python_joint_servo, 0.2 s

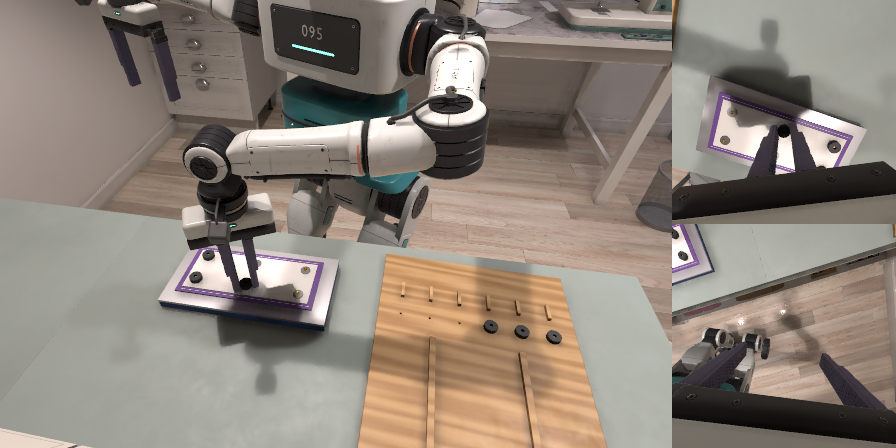R joints 120 80 -90 128 -66 109 -127, 299 -329 230, 0 0 -100, 0 -100 0, 128. L joints 91 24 -98 88 -89 83 115, 490 94 49, 0 0 -100, 79 -62 0, 20. Torso joints 320. Base. Camera 766 479 587, -61 -42 -67, -57 82 0
right.servo_j([2.092, 1.389, -1.567, 2.243, -1.160, 1.906, -2.216])
right.gripper.move(0.128)
left.servo_j([1.583, 0.425, -1.703, 1.537, -1.555, 1.449, 2.015])
left.gripper.move(0.020)
torso.move(0.320)
base.move(0.000, 0.000, 0.000)

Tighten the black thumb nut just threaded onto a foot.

left.servo_j([1.577, 0.426, -1.695, 1.539, -1.563, 1.454, 1.546])
left.gripper.move(0.000)
